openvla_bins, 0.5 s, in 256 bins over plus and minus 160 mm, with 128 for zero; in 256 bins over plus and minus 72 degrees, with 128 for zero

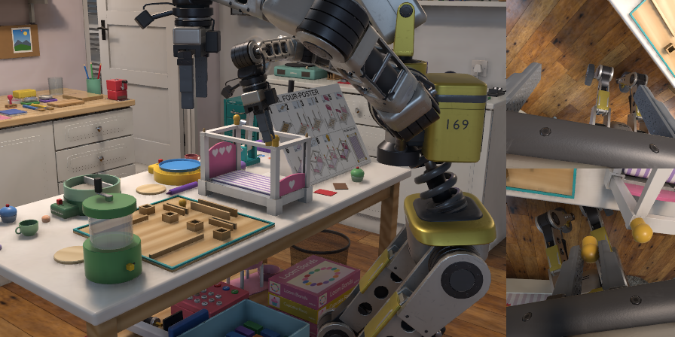R 39 -81 1582, 27 95 17, 30 -25 92, 20. L -103 -128 1112, 0 96 27, 11 -27 96, 110. Base. Camera 580, 0 -96 -27

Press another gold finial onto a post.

177 94 195 128 128 128 0 128 128 128 128 128 128 255 128 128 128
